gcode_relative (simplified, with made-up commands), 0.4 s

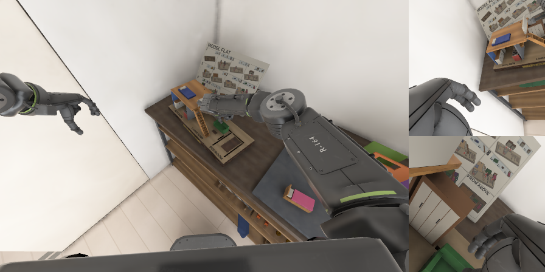R 658 -131 83, 3 -7 -100, 61 -79 7, 19, tips 12 24 104, 20 55 105, 6 55 105, -9 33 54, -18 33 48. L 442 312 328, 0 0 -100, -99 17 0, 60, tips 13 -3 105, 20 -75 105, 5 -75 105, -8 -33 56, -18 -33 50. Base. Camera 129 -2 640, 61 -4 -79, -6 -100 0

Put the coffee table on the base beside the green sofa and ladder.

T1 G91 G1 X-17.0 Y-41.3 Z19.6 A0.5 B0.3 C13.7 S53.9
T1 M100 (thumb) 0.5 -18.4 0.3
T1 M100 (index) 0.8 19.0 0.0
T1 M100 (middle) 0.0 19.4 0.1
T1 M100 (ring) 0.1 0.1 1.4
T1 M100 (little) -0.3 0.0 0.9
T2 G91 G1 X0.1 Y-0.3 Z0.1 A0.0 B0.0 C0.0 S60.0
